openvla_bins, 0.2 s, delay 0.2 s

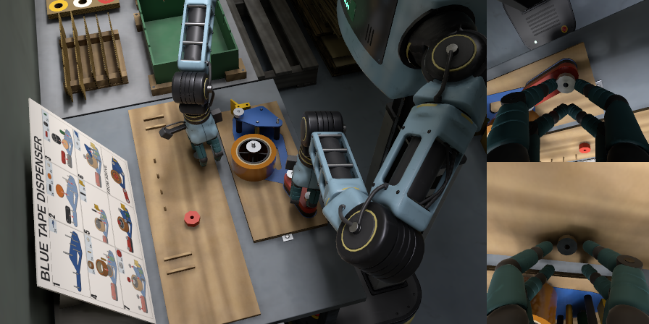R -90 -27 1328, 9 58 81, -39 -73 56, 38, tips 18 -27 131, 19 27 131, -19 27 131, -19 -27 131. L 126 71 1190, -8 60 80, -12 79 -60, 18, tips 18 14 131, 19 -20 132, -19 -6 127, -19 5 127. Base. Camera 1063, -1 -61 -79

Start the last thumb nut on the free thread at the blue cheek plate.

128 128 128 128 128 128 55 128 135 128 128 121 128 128 121 128 128 135 128 128 128 128 128 128 128 7 128 128 128 128 128 128 128 128 128 128 128 128 128 128 128
